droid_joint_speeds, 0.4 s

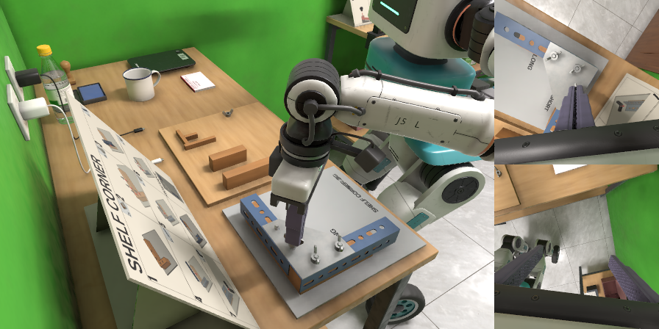R joints 147 71 -114 106 -64 114 -143, 349 -380 296, 0 0 -100, 0 -100 0, 128. L joints 78 72 -70 90 86 -98 167, 453 461 95, 0 0 -100, 50 87 0, 3. Torso joints 285. Base. Camera 570 831 548, -8 -77 -63, -99 11 0

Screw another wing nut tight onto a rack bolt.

[-0.01, 0.01, 0.00, 0.01, -0.01, -0.01, 0.00, 0.00, -0.05, 0.00, -0.02, 0.00, -0.01, 0.06, -0.26, 1.00, 0.006, 0.000, 0.000, 0.000]
